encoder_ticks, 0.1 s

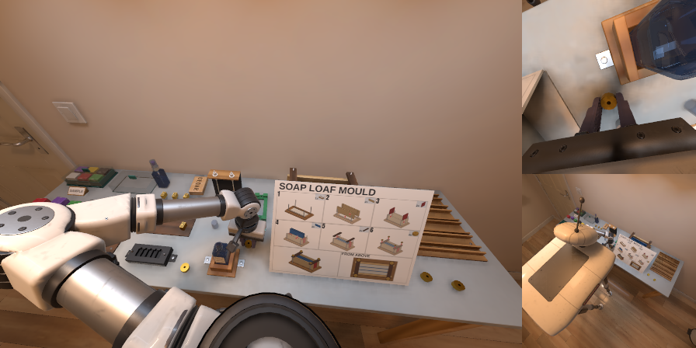R joints -78 103 109 137 95 68 -52, 549 81 876, 0 1 -100, 10 99 1, 26. Torso joints 690. Base. Camera 252 8 1487, 73 7 -68, 10 -100 0
1155,3222,3292,3612,3133,2820,1456,26,690,0,0,2048

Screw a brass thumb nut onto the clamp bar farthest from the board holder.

1155,3222,3292,3612,3132,2820,1456,0,690,0,0,2048
